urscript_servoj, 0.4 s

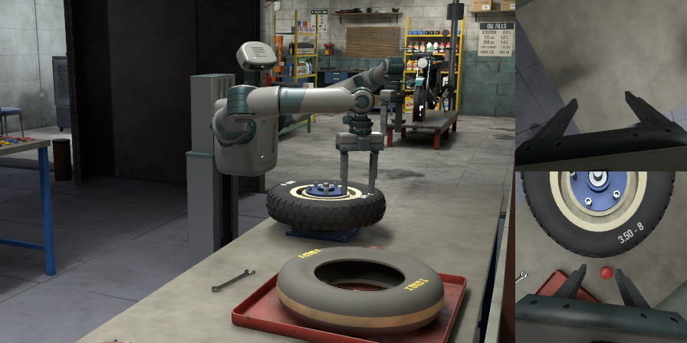R joints 124 57 -121 78 -72 92 73, 628 -514 944, -1 1 -100, 84 55 0, 70. L joints 113 46 -89 104 -69 103 -134, 554 258 1015, 0 -1 -100, -24 -97 1, 114. Torso joints 543. Base. Camera 1076 -2225 1354, -40 89 -20, 91 41 0
servoj([2.1565, 0.9879, -2.1182, 1.3615, -1.2513, 1.5993, 1.2810]) # right
rq_move(116) # right
servoj([1.9783, 0.8113, -1.5455, 1.8184, -1.2114, 1.7998, -2.3348]) # left
rq_move(28) # left
set_torso([0.543])
set_base([0.000, 0.000, 0.0000])

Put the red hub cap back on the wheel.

servoj([1.9487, 0.8918, -2.1180, 1.0783, -1.2506, 1.4648, 1.0953]) # right
servoj([1.9791, 0.8117, -1.5449, 1.8189, -1.2096, 1.8006, -2.3341]) # left
set_base([0.000, 0.000, 0.0002])
